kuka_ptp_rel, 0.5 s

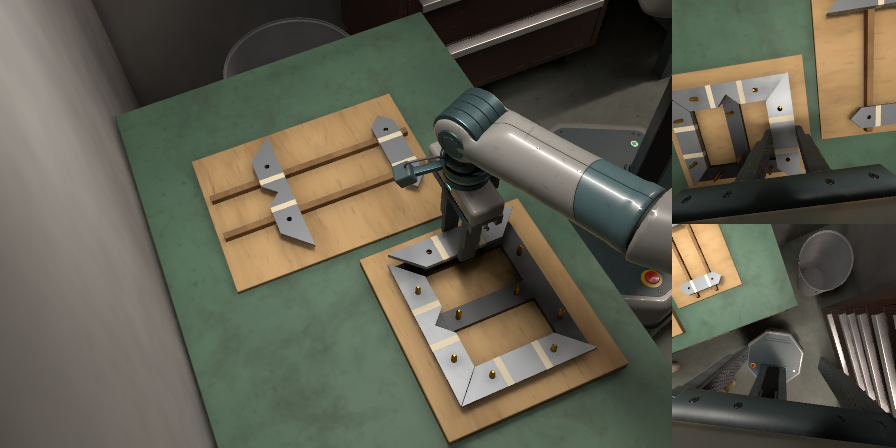R joints 108 20 -73 128 -62 97 -67, 360 -35 293, 0 0 -100, 0 -100 0, 128. L joints 117 89 -122 126 -93 86 66, 399 494 69, -1 1 -100, 48 -88 -1, 43. Torso joints 644. Base. Camera 448 1058 998, 12 -52 -84, -99 -12 -7

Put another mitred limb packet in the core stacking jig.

L: PTP_REL {A1 -3.08, A2 -0.54, A3 -1.39, A4 -0.49, A5 -2.47, A6 -3.76, A7 0.30}
L: GRIP(32.3)
